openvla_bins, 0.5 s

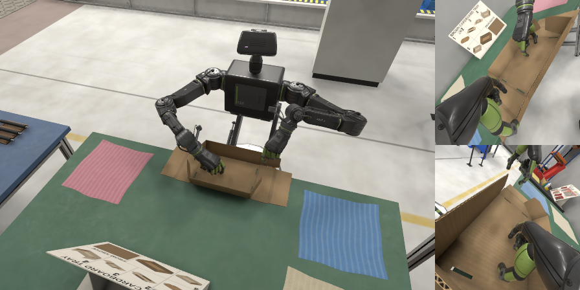R -22 118 1260, 4 69 72, 95 20 -24, 40, tips 14 10 118, 15 87 121, 6 44 74, -10 40 66, -22 39 59. L 236 49 1218, 2 68 73, 71 -53 46, 44, tips 15 -7 120, 15 -87 121, 6 -43 74, -10 -40 66, -22 -39 60. Base. Camera 1014, -2 -68 -73

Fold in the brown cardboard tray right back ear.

128 128 128 128 128 128 99 129 129 128 128 128 128 128 128 128 128 128 128 128 128 128 128 146 146 128 130 131 117 128 128 128 128 128 128 128 128 128 128 128 128 128 128 128 128 128 128
